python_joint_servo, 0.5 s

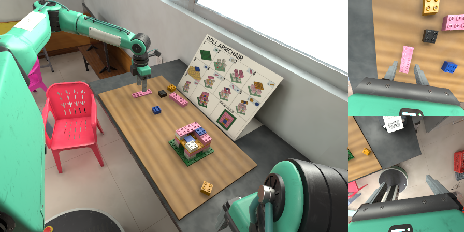R joints 114 69 -91 122 -71 104 -125, 442 -333 268, 0 0 -100, 0 -100 0, 110. L joints 97 75 -106 110 88 -81 43, 507 439 59, 0 1 -100, 13 -99 -1, 47. Torso joints 609. Base. Camera 288 -346 642, 34 64 -69, 92 -39 8
right.servo_j([1.987, 1.204, -1.581, 2.125, -1.239, 1.809, -2.181])
right.gripper.move(0.110)
left.servo_j([1.695, 1.305, -1.850, 1.921, 1.537, -1.411, 0.745])
left.gripper.move(0.047)
torso.move(0.609)
base.move(0.000, 0.000, 0.000)

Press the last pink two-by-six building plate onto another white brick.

left.servo_j([1.634, 1.297, -1.865, 1.909, 1.498, -1.338, 0.748])
